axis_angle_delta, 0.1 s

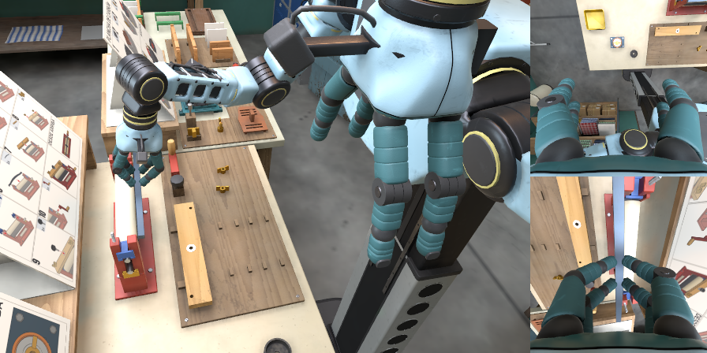R 498 -150 1041, 17 1 -99, 98 5 17, 4, tips 18 -9 129, 19 11 131, -19 11 131, -19 -10 130. L 272 282 1418, 0 0 -100, 0 -100 0, 112, tips 19 66 131, 19 -66 131, -19 -66 131, -19 66 131. Base. Camera 418 487 1636, -21 -69 -69, -97 22 7

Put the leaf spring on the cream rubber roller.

right position: 3.3 -0.9 0.3; rotation: -0.11 -0.98 -0.15 0.4; gripper: 0.0; thumb: 0.0 3.1 -2.2; index: 0.0 -4.6 -4.4; middle: 0.0 -4.6 -4.4; ring: 0.0 4.4 -4.1
left position: 0.0 0.0 0.0; rotation: 0.42 0.91 0.01 0.1
base: 0.0 0.0 0.0
